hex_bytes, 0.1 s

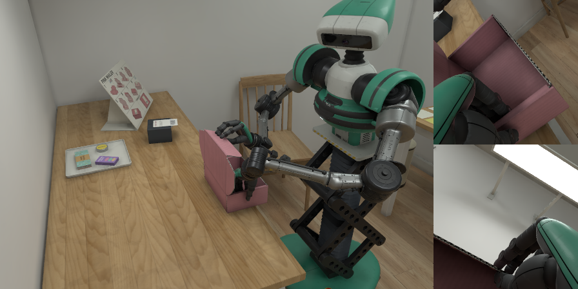R 7 552 1084, -85 1 -52, 0 -100 -1, 1, tips 14 38 124, 21 53 126, 4 54 125, -13 54 123, -27 50 109. L 84 703 947, -1 100 0, 30 0 -95, 3, tips 15 -35 124, 20 -53 126, 3 -54 125, -12 -54 120, -28 -52 109. Base. Camera 1605, -1 47 88, 100 2 0

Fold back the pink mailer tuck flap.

8007F6806800800800FF47FD7AA81E80583781F7FB80D80880082580E800800800800800800800800800FFF800800800800800800800800800800800800800800800800800800
